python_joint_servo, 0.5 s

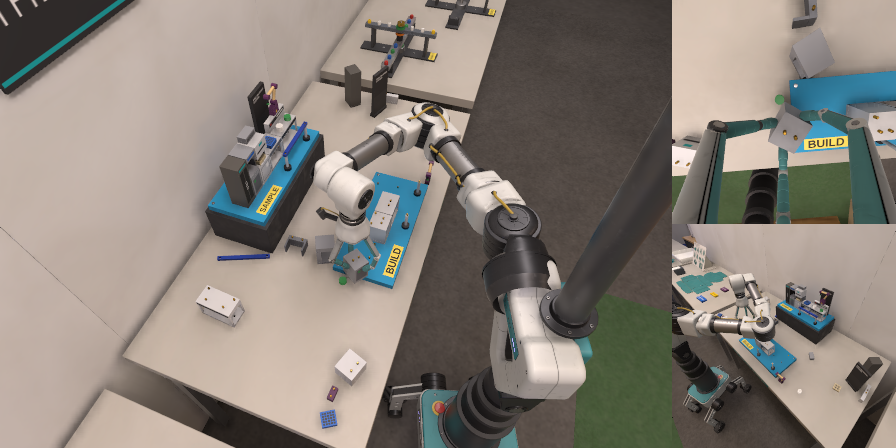R joints 86 72 -69 125 -86 102 15, 383 -270 109, 0 -2 -100, -80 -61 1, 44, tips 0 -17 197, 31 16 199, -30 16 199. Torso joints 277. Base. Camera 359 336 1084, 6 -60 -80, -100 -6 -3
arm.servo_j([1.498, 1.254, -1.199, 2.181, -1.509, 1.787, 0.270])
arm.gripper.move(0.044)
arm.move_thumb(0.000, -0.017, 0.197)
arm.move_index(0.031, 0.016, 0.199)
arm.move_middle(-0.030, 0.016, 0.199)
torso.move(0.277)
base.move(0.000, 0.000, 0.000)

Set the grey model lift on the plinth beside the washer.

arm.servo_j([1.432, 1.563, -1.163, 2.230, -1.484, 1.728, -0.570])
arm.gripper.move(0.030)
arm.move_thumb(0.000, -0.008, 0.194)
arm.move_index(0.006, 0.007, 0.192)
arm.move_middle(-0.005, 0.007, 0.192)
